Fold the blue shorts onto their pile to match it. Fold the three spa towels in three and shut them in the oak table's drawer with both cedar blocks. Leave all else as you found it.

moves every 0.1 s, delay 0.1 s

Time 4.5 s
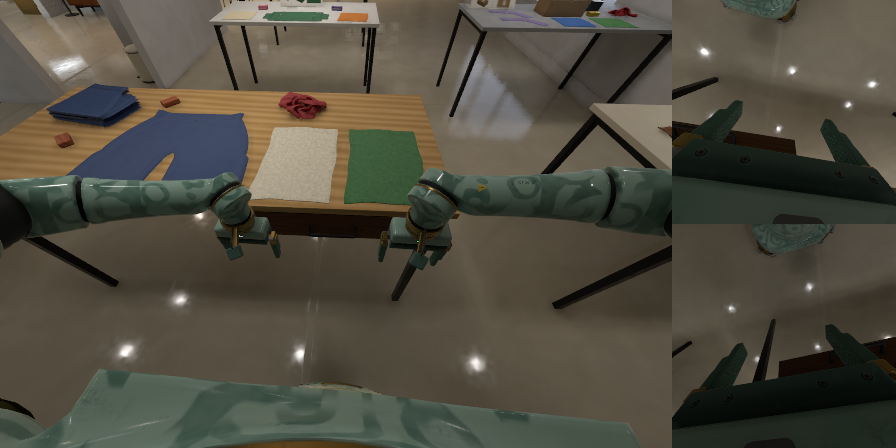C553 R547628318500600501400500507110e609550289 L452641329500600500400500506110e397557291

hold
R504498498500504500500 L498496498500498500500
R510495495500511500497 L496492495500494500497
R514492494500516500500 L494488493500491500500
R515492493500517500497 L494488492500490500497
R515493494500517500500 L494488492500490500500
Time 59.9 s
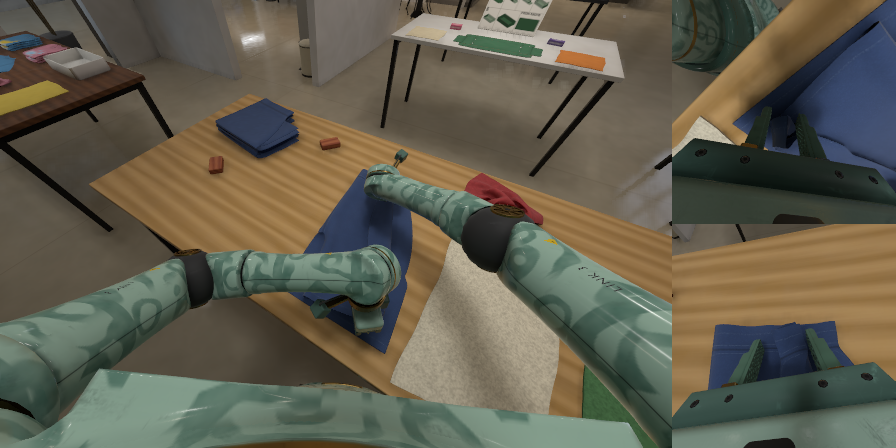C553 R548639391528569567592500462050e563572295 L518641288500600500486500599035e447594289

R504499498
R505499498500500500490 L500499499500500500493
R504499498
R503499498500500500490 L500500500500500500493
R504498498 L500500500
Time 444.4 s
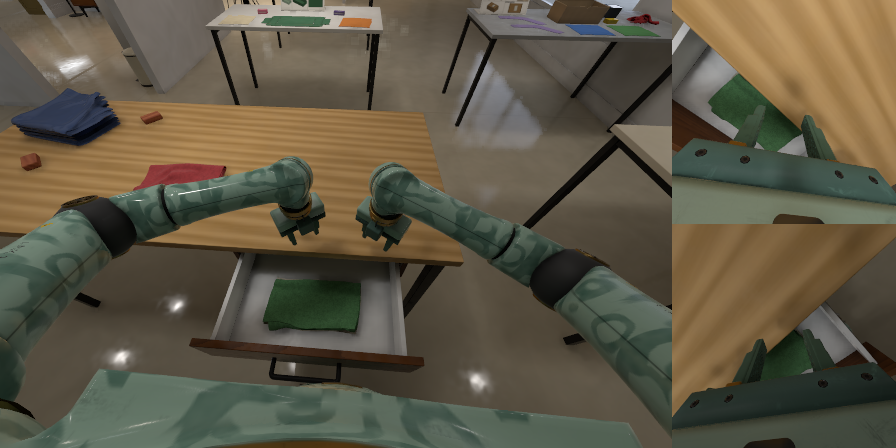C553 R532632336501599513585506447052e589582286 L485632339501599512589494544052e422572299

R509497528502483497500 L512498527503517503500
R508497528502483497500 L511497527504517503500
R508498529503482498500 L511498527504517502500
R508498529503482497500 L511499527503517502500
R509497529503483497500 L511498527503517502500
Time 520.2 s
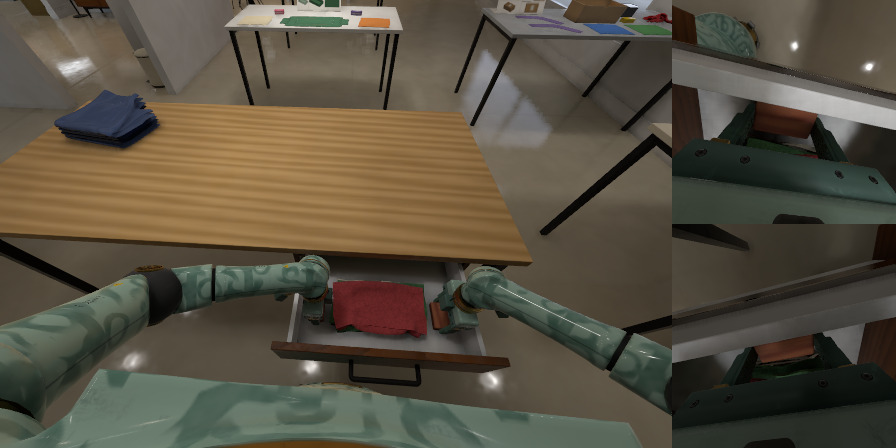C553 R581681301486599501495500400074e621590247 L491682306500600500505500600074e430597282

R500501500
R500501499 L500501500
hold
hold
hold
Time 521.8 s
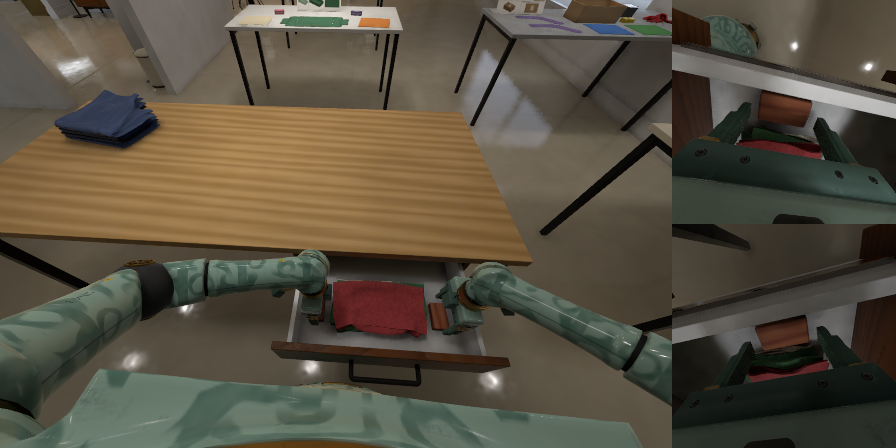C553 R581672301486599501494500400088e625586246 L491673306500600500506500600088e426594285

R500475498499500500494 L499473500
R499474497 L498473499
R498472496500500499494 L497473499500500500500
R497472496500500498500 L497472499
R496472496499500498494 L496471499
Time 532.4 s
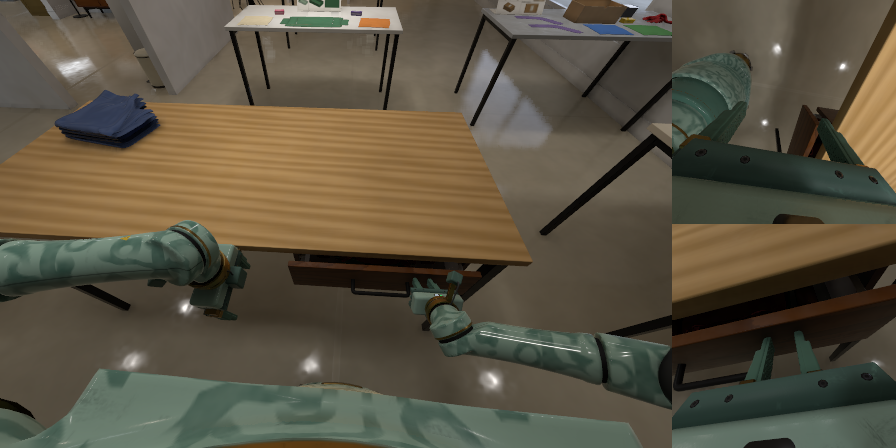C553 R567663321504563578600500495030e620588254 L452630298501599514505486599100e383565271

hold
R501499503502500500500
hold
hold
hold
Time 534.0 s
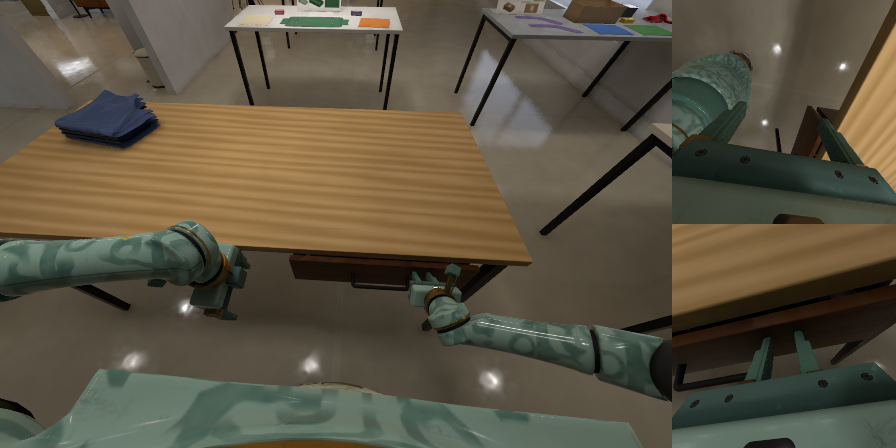C553 R567662326504562578600500495030e619588256 L452630298501599514505486599100e383565271

R501499506
R501499506
R501499507
R501499507
R501499507
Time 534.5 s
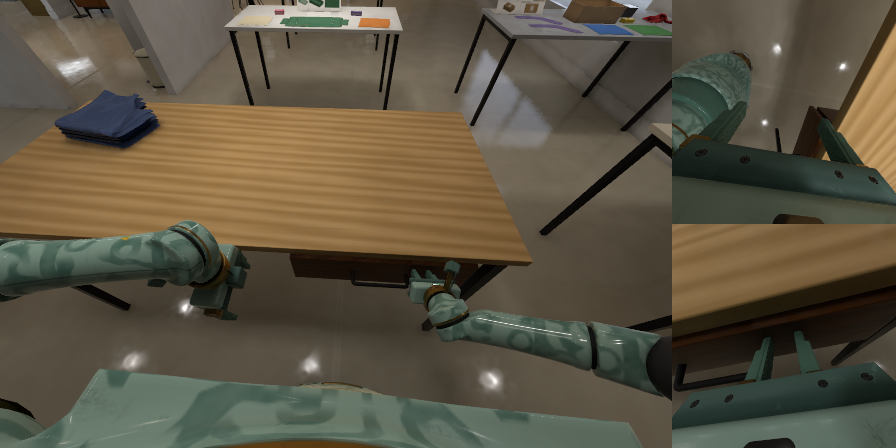C553 R567662327504562578600500495030e618588257 L452630298501599514505486599100e383565271

R501499507
R501500507
R501500507
R501499506
R501499506
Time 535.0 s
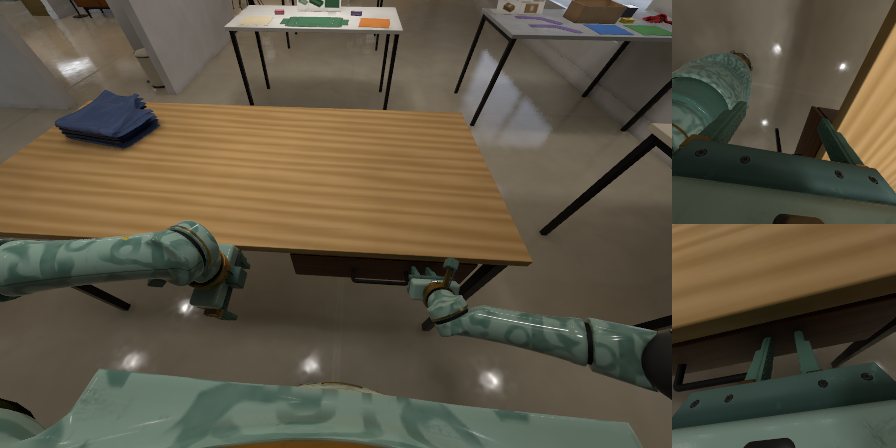C553 R567662330504562578600500494030e618588258 L452630298501599514505486599100e383565271

R501499507
R501499507
R501499508
R502499510
R500500501500500500500
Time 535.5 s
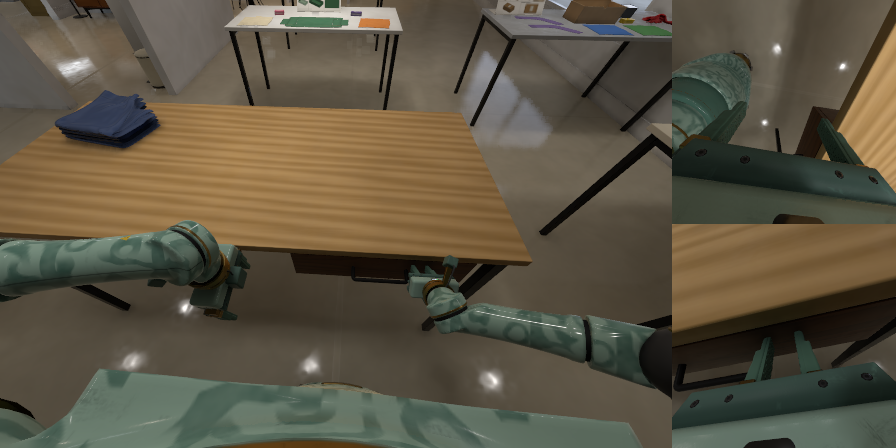C553 R567662331504563578600501495030e618588259 L452630298501599514505486599100e383565271

R501500501501500500500
hold
hold
hold
hold
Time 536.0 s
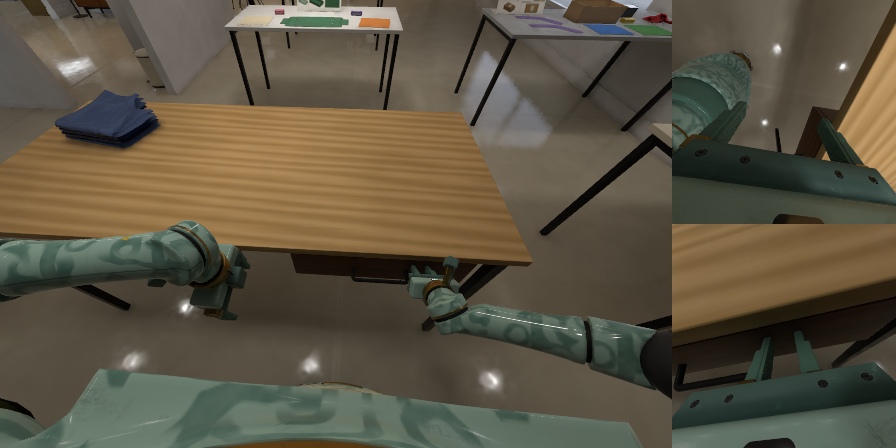C553 R567662330504562578600501495030e618588258 L452630298501599514505486599100e383565271

R501498491501500499500
R500496480
R499496474
R499496474
R500495475501500500500
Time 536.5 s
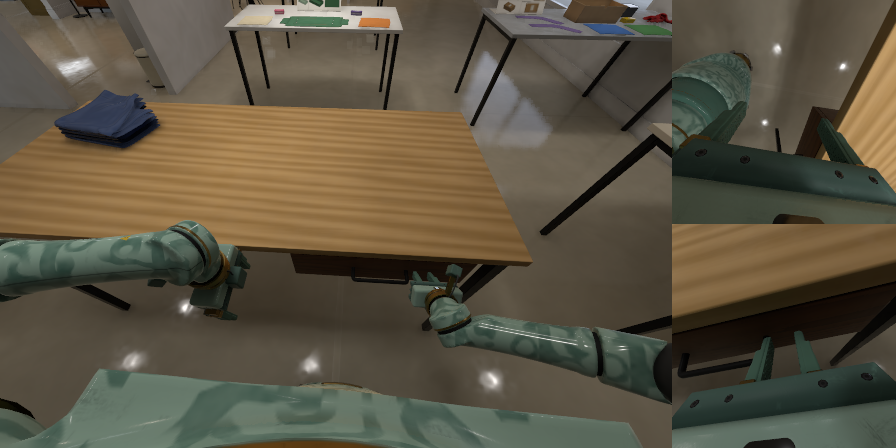C553 R567661322504561579600500495030e621588252 L452630298501599514505486599100e383565271

R500494476501500500514
R500492477500500500500
R501489478499500500515
R502487479498501500500
R502486480498501500514
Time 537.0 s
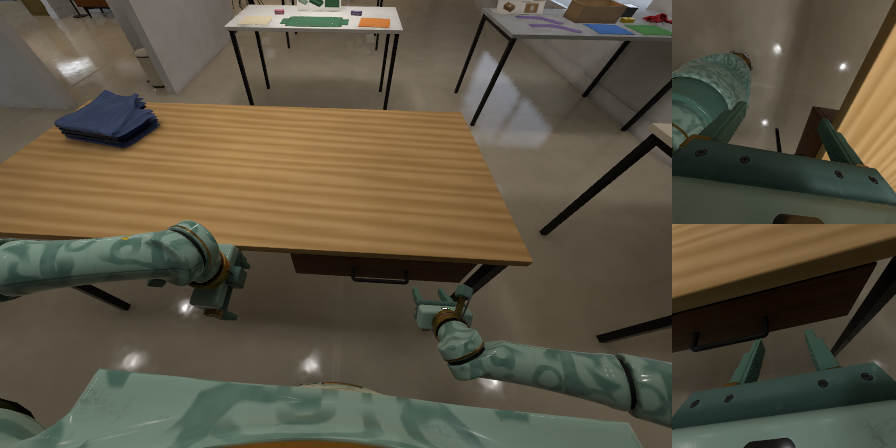C553 R568657309504562578600500494058e625586245 L452630298501599514505486599100e383565271

R502485480498500500500
R501485480498500500514
R501485480498500500500e509491493
R502485480498500500514e509490493
R502485481
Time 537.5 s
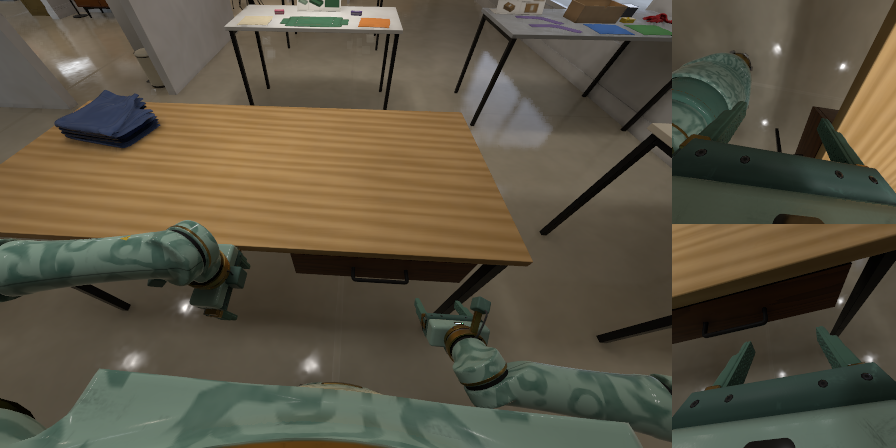C553 R569649299505565576600500494086e629583241 L452630298501599514505486599100e383565271

R502487482499500500500
R501491488
hold
R500500500
hold
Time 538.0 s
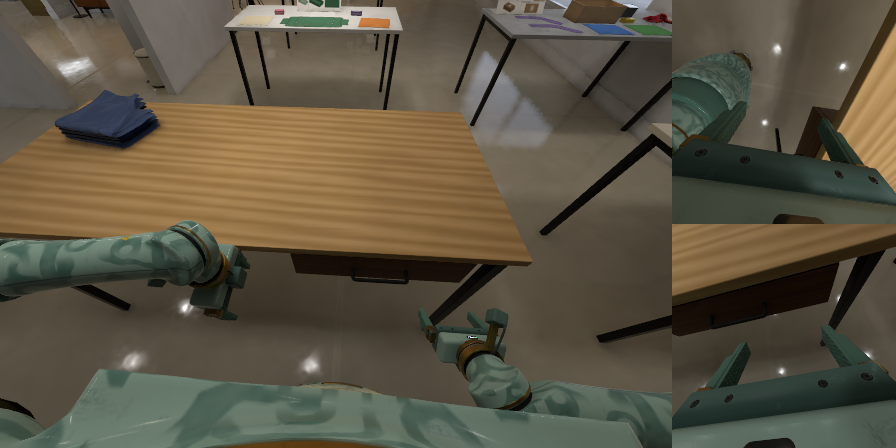C553 R569644292505566575600500494100e632580238 L452630298501599514505486599100e383565271

hold
hold
hold
hold
hold
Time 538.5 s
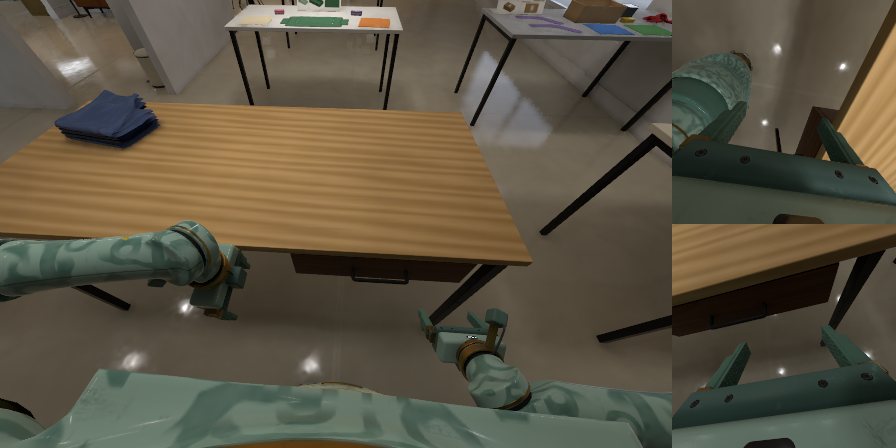C553 R569644292505566575600500494100e632580238 L452630298501599514505486599100e383565271

hold
hold
hold
hold
hold
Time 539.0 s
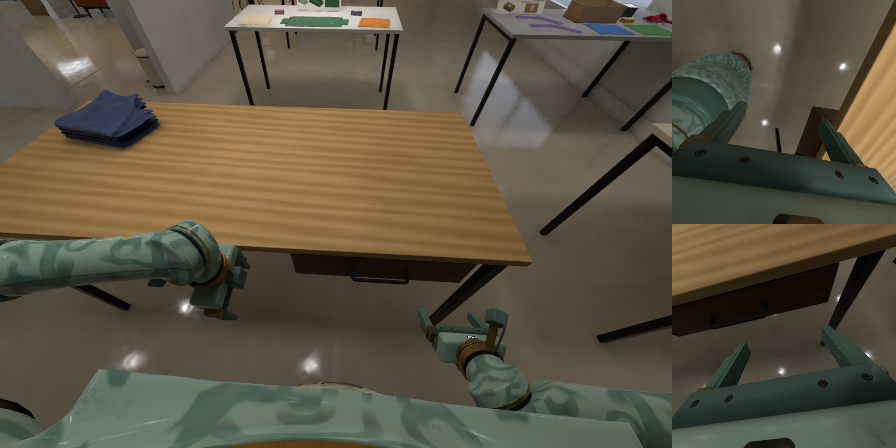C553 R569644292505566575600500494100e632580238 L452630298501599514505486599100e383565271

done
